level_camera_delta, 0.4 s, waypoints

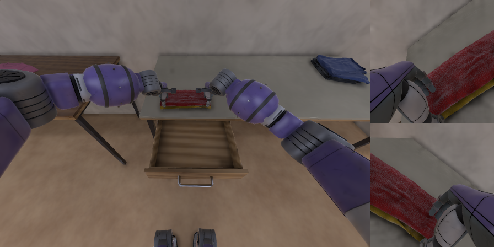R 114 428 496, 0 99 11, 0 -11 99, 48, tips 15 15 124, 21 78 126, 4 78 125, -13 79 121. L -107 429 495, 1 99 10, -1 10 -99, 48, tips 15 -15 124, 21 -78 125, 4 -78 125, -13 -78 121. Base. Head 0 52. Camera 1265, 0 78 62, 100 0 0

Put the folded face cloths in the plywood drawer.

R501531502502500500501t500501500m500501500r500500500 L499529501503500501501t500501500i500500500m500500500r500500500 B500500500
